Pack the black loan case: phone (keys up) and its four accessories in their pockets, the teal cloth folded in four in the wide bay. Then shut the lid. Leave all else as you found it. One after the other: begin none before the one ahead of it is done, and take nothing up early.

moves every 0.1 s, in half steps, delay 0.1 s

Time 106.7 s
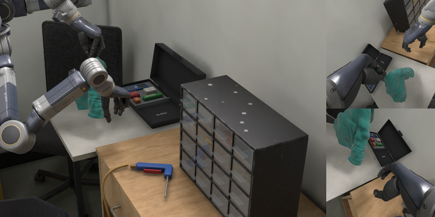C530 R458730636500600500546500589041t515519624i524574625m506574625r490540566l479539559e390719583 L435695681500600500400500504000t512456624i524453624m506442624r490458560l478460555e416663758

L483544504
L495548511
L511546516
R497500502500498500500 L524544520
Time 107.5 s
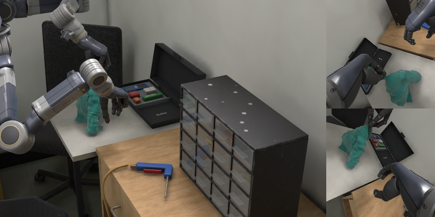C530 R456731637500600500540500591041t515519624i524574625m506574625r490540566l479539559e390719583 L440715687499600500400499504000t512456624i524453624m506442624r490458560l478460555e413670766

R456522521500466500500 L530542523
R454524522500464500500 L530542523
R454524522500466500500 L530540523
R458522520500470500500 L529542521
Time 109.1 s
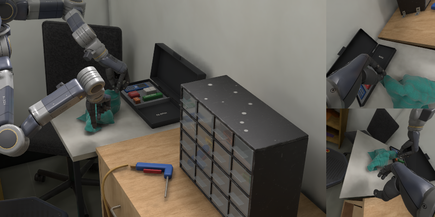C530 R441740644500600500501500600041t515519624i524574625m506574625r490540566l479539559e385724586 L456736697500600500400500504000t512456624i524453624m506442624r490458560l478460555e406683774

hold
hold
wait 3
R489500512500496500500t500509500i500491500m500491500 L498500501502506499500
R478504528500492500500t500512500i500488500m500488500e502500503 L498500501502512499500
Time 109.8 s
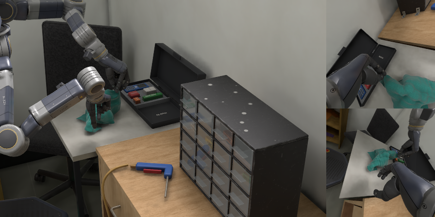C530 R441740644500600500500500600040t515519624i524574626m506574625r490540566l479539559e385724586 L456735697500600500400500504000t512456624i524453624m506442624r490458560l478460555e406683774

R464506547500486500500t500512500i500487500m500488500 L498498501499520498500
R453508559500482500500t500510500i500494500m500494500 L497498502499526498500
R448510568500480500500t500503500i500494500m500494500 L497500502500532500500
R447510571500480500500t500504500 L498498501500536500500e486490522
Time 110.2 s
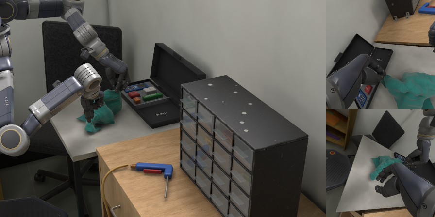C530 R433742655500600500489500599012t515534625i524561626m507561626r490540566l479539559e385726589 L456735697500600501402500521000t512456624i524454624m506442624r490458560l478460555e404683777

R447510571500480500500t501504499i499496499m500497499r500500499 L498498501498536501500
R449512570500480500500t500502500i500499500m500499500r499500500 L497500500498536501500
R456518567502484499500 L497500500500536500500
R465526566502488499500 L498498501500536500500e492486513
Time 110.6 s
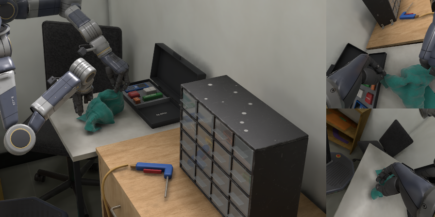C530 R422745671500600500474500597006t515537624i524557626m507557625r490540566l479539559e389729594 L456735697500600500412500547000t512456624i524454624m506441624r490458560l478460555e401681781

R479536561500492500500 L498498501500534500500
R492542555e515504521 L498498501499530498500
R499542547 L497498500499522498500
R503540539 L500498500500514500500
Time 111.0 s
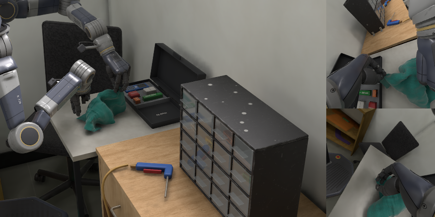C530 R419753684500600500470500595006t515536625i524557626m507557626r490540566l479539559e392730600 L456735697500600500425500566000t512455624i523454624m506441624r490458560l478460555e400679784

R503534525 L499498498
R502528513 L497498500500502500500
R503522505
R502520503 L496500501
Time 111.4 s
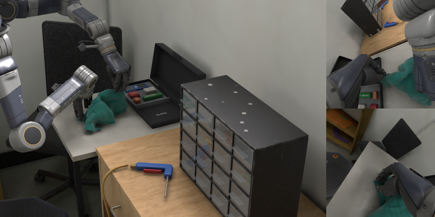C530 R420761689500600500470500595006t515536625i524557626m507557626r490540566l479539559e392732603 L456735697500600500428500570000t512455624i523454624m506441624r490458560l478460555e399679784

R491512508 L492502506
R478504518m500501500 L489504512
R465504527i500502500 L488504518
R458504531 L488504521
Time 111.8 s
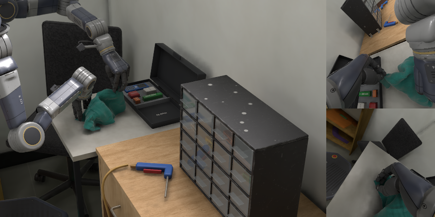C530 R418762691500600500470500595006t514536625i524556625m506557625r490540566l479539559e391733604 L454736699500600500428500570000t512455624i523454624m506441624r490458560l478460555e398680785

R455504534t502501500 L485504520
R454504532i500502500 L485504520
R454504532 L487504519
R455504534t503502499 L487504519
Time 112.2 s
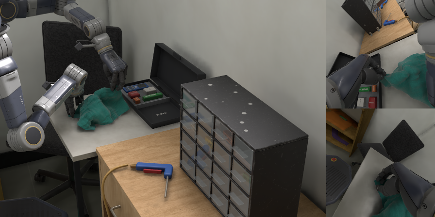C530 R409762698500600500470500595007t514536625i524558625m506557625r490540566l479539559e390735608 L452737704500600500428500570000t512455624i523454624m506441624r490458560l478460555e394681789

R455504534 L487506519e485496513
R456504531 L487504519
R461504527t501500500i500501501 L488502518
R469500522t500501500m500499500 L489504515
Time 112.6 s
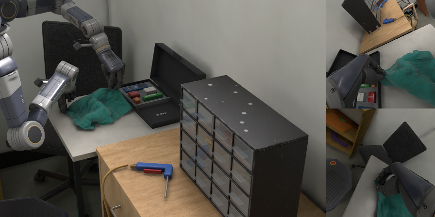C530 R399762706500600500470500595004t516538624i523557625m506556625r490540566l479539559e388737613 L449738708500600500428500570000t512455624i523454624m506441624r490458560l478460555e389681793

R482490513t500505499i500499500m500498499r500500498l500500498 L492502510
R492474503t500507498i500498499m500497499r500500497
R499454498t499497501i501500500m500502501r500500501l500500501
R499438496i500501501
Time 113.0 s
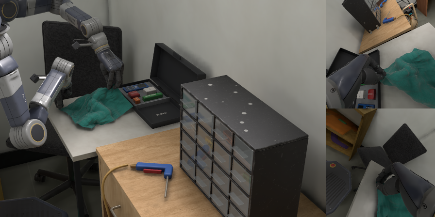C530 R397758708500600500470500595000t516542623i523555624m506554624r490540564l479539558e390737615 L448739710500600500428500570000t512455624i523454624m506441624r490458560l478460555e388681794

R502434486
R508442470t500494500i500504500m500505500
R516464450t500487500i500513500m500513500e502494472
R524484432t500484500i500517500m500516500
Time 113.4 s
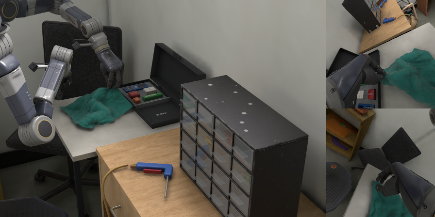C530 R399745702500600500470500595016t515532624i524562625m506562625r490540566l478539560e396734614 L448739710500600500428500570000t512455624i523454624m506441624r490458560l478460555e388681794

R525494424
R524496422
R525498427
R524498432
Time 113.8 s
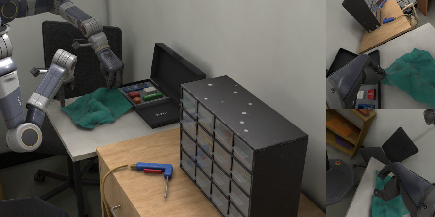C530 R405744685500600501470500595040t515520624i523575626m506574625r490540566l478539560e386735605 L448738710500600500428500570000t512455624i523454624m506441624r490458560l478460555e388681794

R517498447
R511500463
R505500482
hold
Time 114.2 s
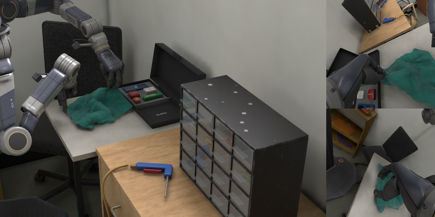C530 R408744677500600500470500595040t515520624i523575626m506574625r490540566l478539560e382734601 L448739710500600500428500570000t512455624i523454624m506441624r490458560l478460555e388681794

hold
R504508509500494500500
R513518518500488500500
R523530533500478500500
